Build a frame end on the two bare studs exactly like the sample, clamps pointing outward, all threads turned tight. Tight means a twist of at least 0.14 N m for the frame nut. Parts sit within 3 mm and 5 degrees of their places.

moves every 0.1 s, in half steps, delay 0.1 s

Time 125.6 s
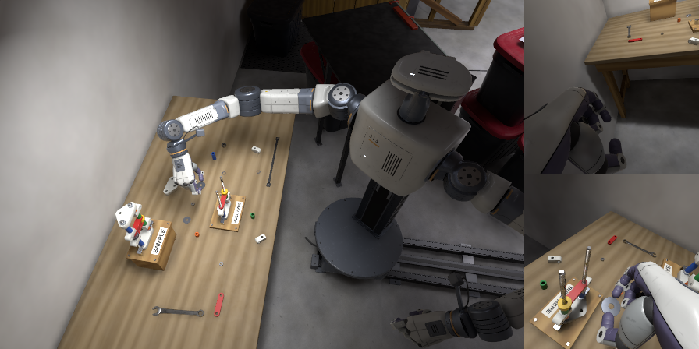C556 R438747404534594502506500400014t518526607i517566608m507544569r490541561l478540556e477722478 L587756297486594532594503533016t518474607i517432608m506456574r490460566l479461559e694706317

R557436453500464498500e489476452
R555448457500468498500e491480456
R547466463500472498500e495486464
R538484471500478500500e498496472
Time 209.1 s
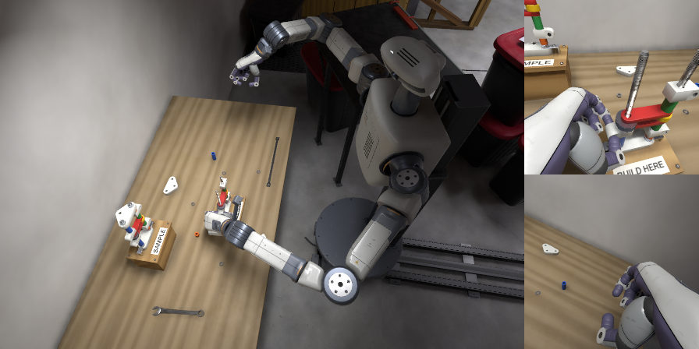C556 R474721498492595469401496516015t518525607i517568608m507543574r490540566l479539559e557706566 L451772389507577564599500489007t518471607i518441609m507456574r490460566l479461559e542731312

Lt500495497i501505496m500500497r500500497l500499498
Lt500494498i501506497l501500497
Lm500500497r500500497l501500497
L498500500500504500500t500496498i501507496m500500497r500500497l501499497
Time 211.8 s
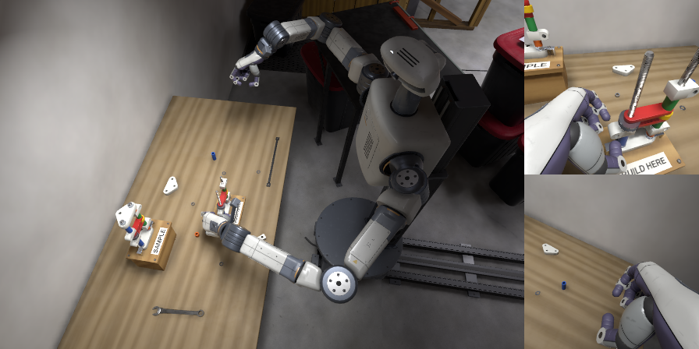C556 R474721498492595469401496516015t518525607i517568608m507543574r490540566l479539559e557706566 L450771387511577563598500483019t517477607i517429607m507456574r490460565l479461559e542732313

L509486442494516502500
L523486452490526504500
L535492467488532506500
L538496479486534506500
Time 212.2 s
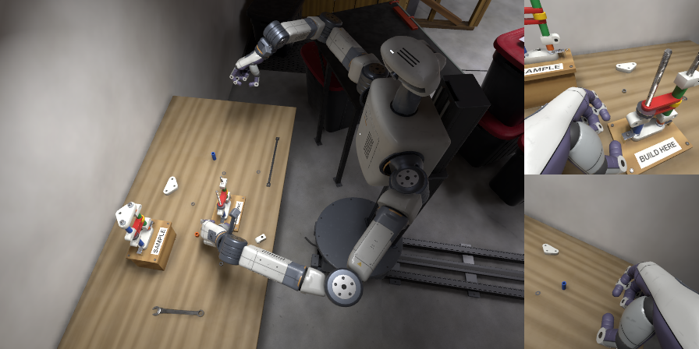C556 R474721498492595469401496516015t518525607i517568608m507543574r490540566l479539559e557706566 L452769377516579559596500473019t517477607i517429607m507456574r491460566l479461560e543730311

L540500487486536508500
L540502489488534508500
L540502489490534508500
L540502489490534508500
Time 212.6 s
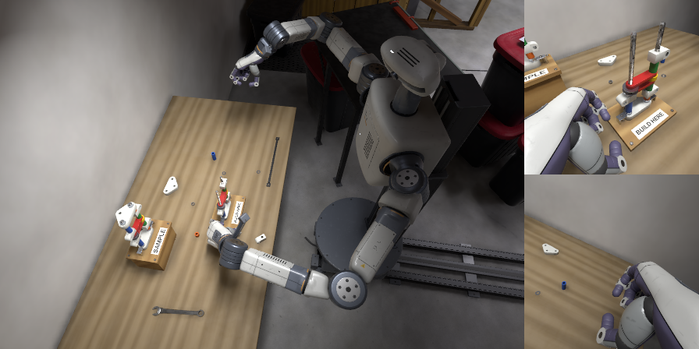C556 R474721498492595469401496516015t518525607i517568608m507543574r490540566l479539559e557706566 L461769373525586545586502449019t517477607i517429607m507456574r491460566l479461560e546730309

L540500489490534510500
L542502489490534510500
L542502489490534510500
L542504491492534510500
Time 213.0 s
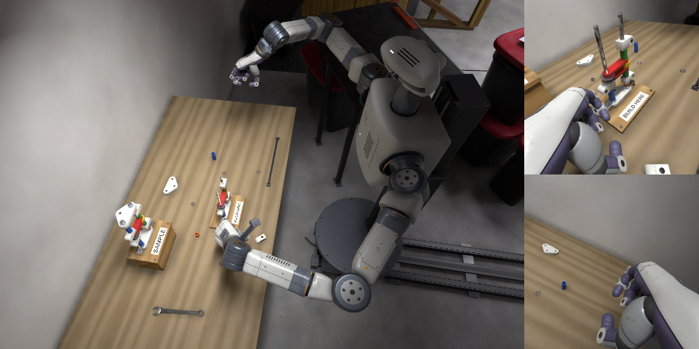C556 R474721498492595469401496516015t518525607i517568608m507543574r490540566l479539559e557706566 L468769371528590534573504432019t517477607i517429607m507456574r491460566l479461560e547729307

L540510491494532512500
L540518495494530510500e516498490
L536530497496522508500e512500492
L528534502498516506500
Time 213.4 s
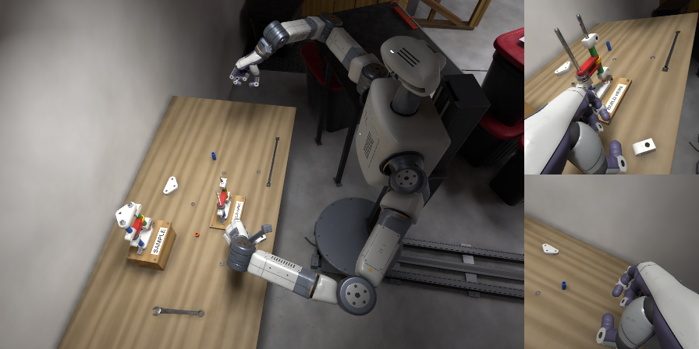C556 R474721498492595469401496516015t518525607i517568608m507543574r490540566l479539559e557706566 L477772369527593523556505417019t517477607i517429607m507456574r491460566l479461560e550729306

L518534502
L508520502
L504510500
hold
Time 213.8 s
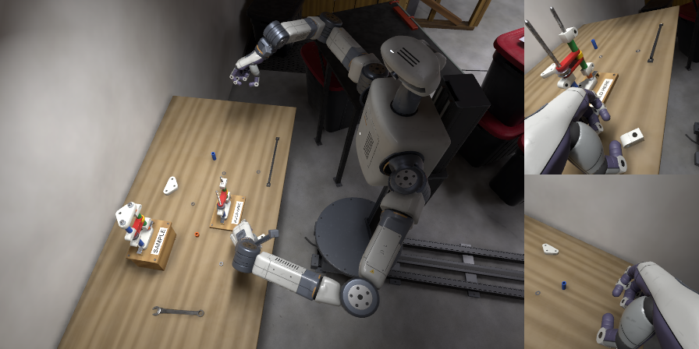C556 R474721498492595469401496516015t518525607i517568608m507543574r490540566l479539559e557706566 L481777369526594521549505413019t517477607i517429607m507456574r491460566l479461560e552731305

L500500500
hold
hold
L506510504
L512520508
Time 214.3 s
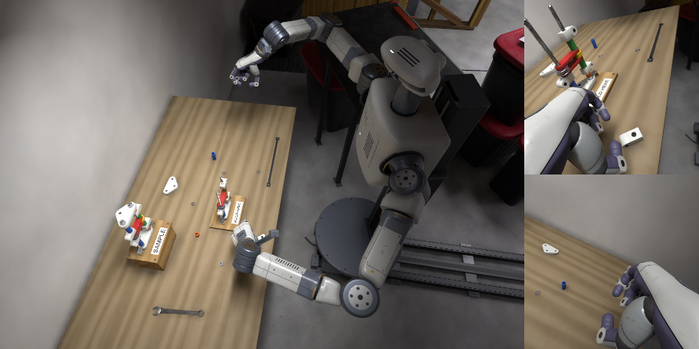C556 R474721498492595469401496516015t518525607i517568608m507543574r490540566l479539559e557706566 L481778369526594521550506413019t517477607i517429607m507456574r491460566l479461560e553731305

L518536510
L518546510498498500500
L516548508
L510540504
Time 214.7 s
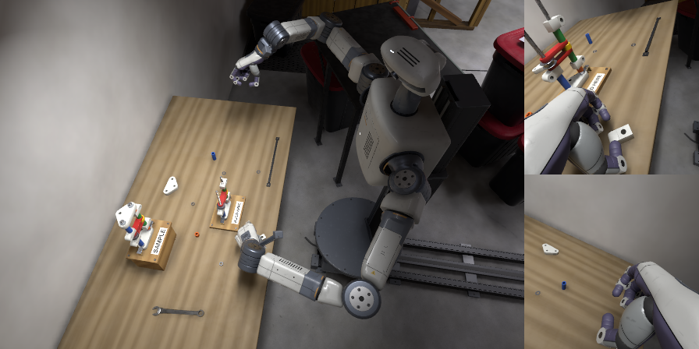C556 R474721498492595469401496516015t518525607i517568608m507543574r490540566l479539559e557706566 L485786371526594520550505414019t517477607i517429607m507456574r491460566l479461560e555734304

L504528502
L502516502
L500506500
hold
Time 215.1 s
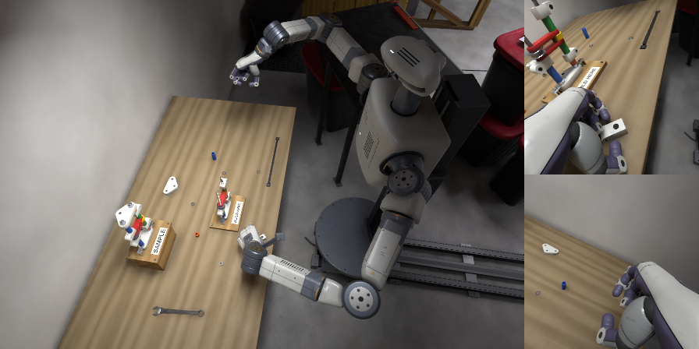C556 R474721498492595469401496516015t518525607i517568608m507543574r490540566l479539559e557706566 L485790371526594520550505414019t517477607i517429607m507456574r491460566l479461560e555735305

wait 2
Lt501495499i501505500
hold
Li500505500
Lt500498500i500505500
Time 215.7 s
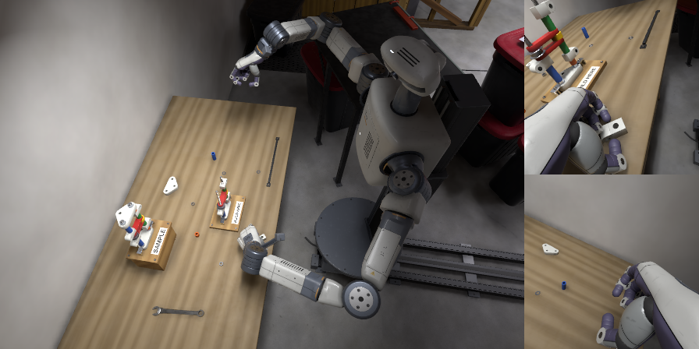C556 R474721498492595469401496516015t518525607i517568608m507543574r490540566l479539559e557706566 L485790371526594520550505414013t517473606i518434608m507456574r491460566l479461560e555735305

Li500505500
Lt500498500i501505500
Lt500497500i500505500
Lt500496500i500505500
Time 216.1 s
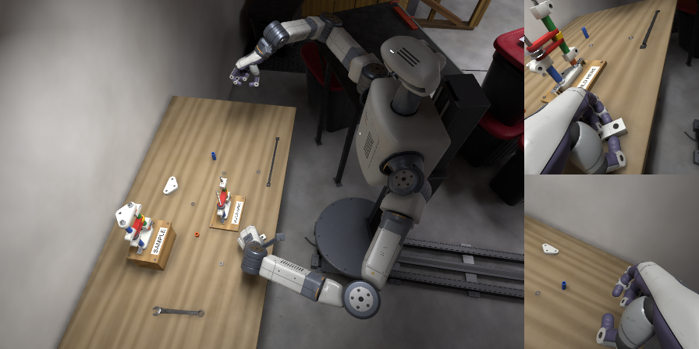C556 R474721498492595469401496516015t518525607i517568608m507543574r490540566l479539559e557706566 L485790371526594520550505414009t517471606i518439608m507456574r491460566l479461560e555735305

Lt500500499i500501500
Lt501497498i501503497m500500498r499500499l500500499
Lt501494497i501506496m500500497r500500497l500500497
Lm500500497
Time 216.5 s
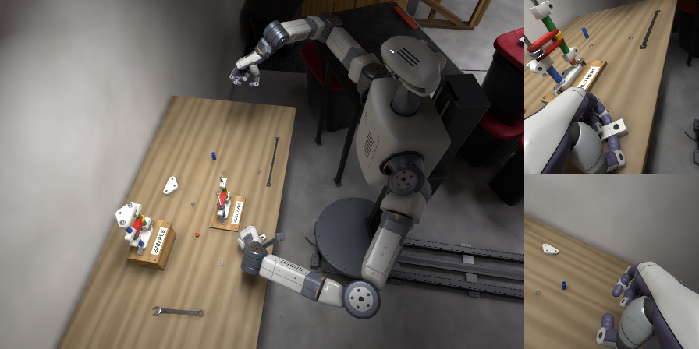C556 R474721498492595469401496516015t518525607i517568608m507543574r490540566l479539559e557706566 L485790371526594520550505414006t518470606i518440607m507456573r490460565l479461559e555735305

L500496500t500493497i501508496m500500497r500500497
L500488500i502509496m500500497r500500497l501499497
L494470500500498500500m500500497
L484452500500492500500m500500497r500500497
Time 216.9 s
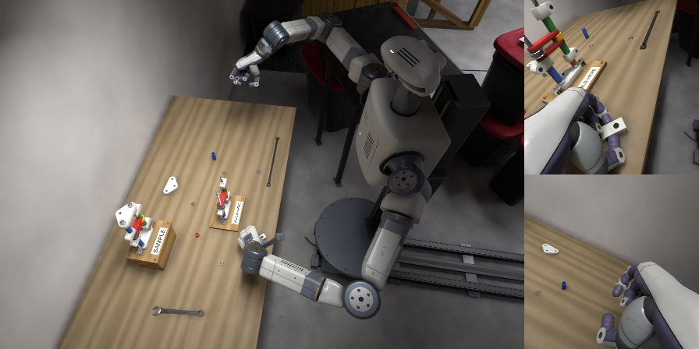C556 R474721498492595469401496516015t518525607i517568608m507543574r490540566l479539559e557706566 L485789371526594520550505414006t518468606i518440608m507456569r490460561l479460555e555734304

L468436503500484500500m500500497r500500497l500500498
L454428507500474500500e484472500
L444426513500468500500m500500497r500499498l500500498e480468502
L444428515500464500500
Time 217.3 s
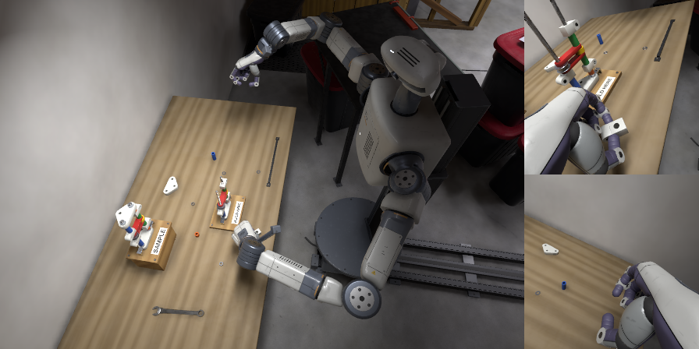C556 R474721498492595469401496516015t518525607i517568608m507543574r490540566l479539559e557706566 L478776372523594523561505421005t518468606i519440608m507456566r491460558l479460553e552729304

L446428517500464500500
L448424517500462500500m500499498r499499499l500499499
L450418521500462500500
L454416525500462500500
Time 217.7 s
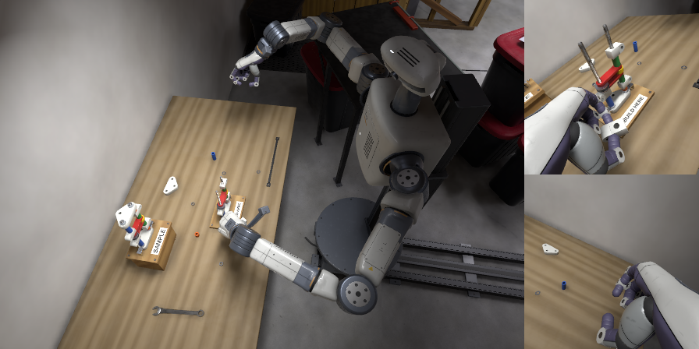C556 R474721498492595469401496516015t518525607i517568608m507543574r490540566l479539559e557706566 L467761375517594528580504440006t518468606i519440608m507456563r490459557l479460552e547724306

L457412531500464502500r500499499l500499499
L459412539500464502500e464456521
L461418543500464500500
L461426547500466500500
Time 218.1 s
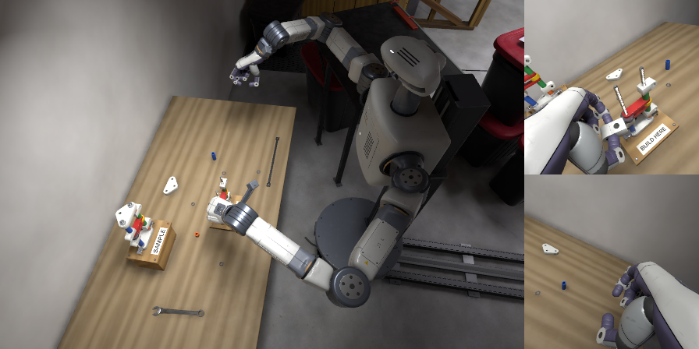C556 R474721498492595469401496516015t518525607i517568608m507543574r490540566l479539559e557706566 L458744382508595532592505461006t518468606i519440608m507455563r490458556l478458551e540716310

L465448543500470500500
L473470536500474500500
L480492524500482500500
L490508510
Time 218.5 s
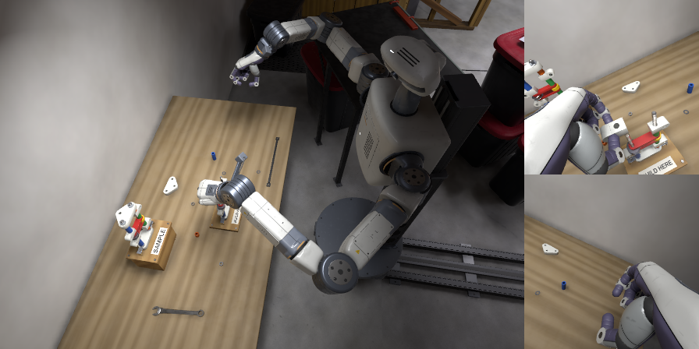C556 R474721498492595469401496516015t518525607i517568608m507543574r490540566l479539559e557706566 L452734390503595533598505479006t518468606i519440608m507455563r490458556l478458551e535712315

L498512504
L500508500
hold
hold
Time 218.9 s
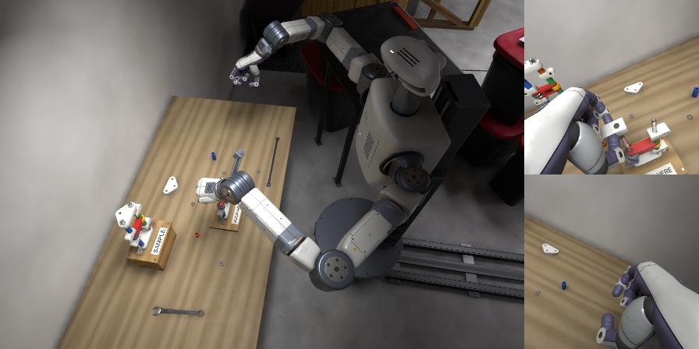C556 R474721498492595469401496516015t518525607i517568608m507543574r490540566l479539559e557706566 L450736391501595533598505482006t518468606i519440608m507455563r490458556l478458551e533712316

hold
L502502498
L502506498502498498500
L502508498502498496500
L502508498
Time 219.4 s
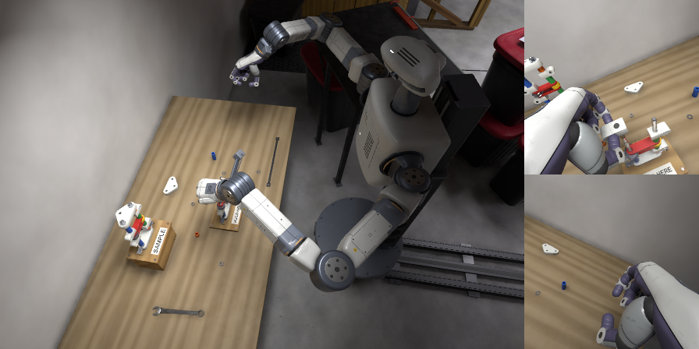C556 R474721498492595469401496516015t518525607i517568608m507543574r490540566l479539559e557706566 L451736391502594533598504483006t518468606i519440608m507455563r490458556l478458551e534712316

L500508498
L500510500
L500508500
L500508500
